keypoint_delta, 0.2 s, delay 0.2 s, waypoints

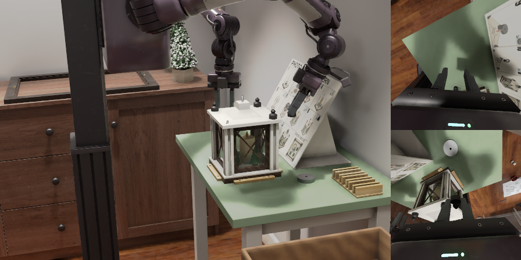R 260 461 1566, -48 87 9, -17 0 -98, 23. L 83 549 1935, 0 100 0, 97 0 -26, 38. Base. Camera 682, -1 31 95, 100 4 0

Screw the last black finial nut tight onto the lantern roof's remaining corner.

R425480537493500401527500451 L499500500 B500500500
